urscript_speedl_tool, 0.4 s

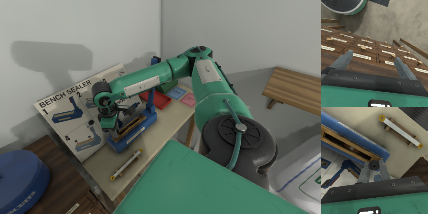R -193 527 403, 1 100 0, 3 0 -100, 24. L -510 482 -247, 0 100 0, -56 0 -83, 110. Base. Head -56 43. Camera 630, 1 68 73, 100 -1 0

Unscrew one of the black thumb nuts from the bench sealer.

speedl(in_tool([0.127, 0.008, -0.011, -0.01, 0.00, 1.19]), a=5) # right
rq_move(213) # right
speedl(in_tool([0.000, 0.000, 0.000, 0.00, 0.00, 0.00]), a=5) # left
rq_move(0) # left
set_base([0.000, 0.000, 0.000])
set_head([0.00, 0.00])
